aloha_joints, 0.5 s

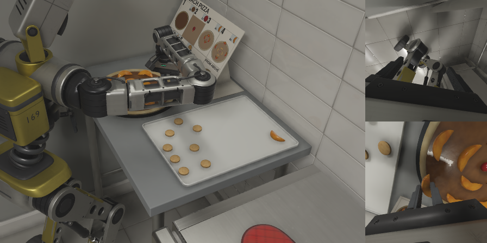R joints 88 47 -82 107 85 -102 53, 434 -212 918, 3 -12 -99, -11 99 -13, 22. L joints -23 17 -11 132 25 -104 59, 212 164 682, -6 -23 -97, 59 -79 16, 110. Torso joints 342. Base. Camera -603 -869 1722, 68 39 -62, 52 -85 4
[-0.402, 0.294, -0.190, 2.309, 0.444, -1.810, 1.035, 1.00, 1.533, 0.814, -1.428, 1.866, 1.490, -1.780, 0.919, 0.20, 0.342, 0.000, 0.000, 0.000]

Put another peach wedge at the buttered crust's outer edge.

[-0.402, 0.294, -0.189, 2.308, 0.445, -1.809, 1.034, 1.00, 1.480, 0.752, -1.458, 1.851, 1.439, -1.732, 0.821, 0.16, 0.342, 0.000, 0.000, 0.000]
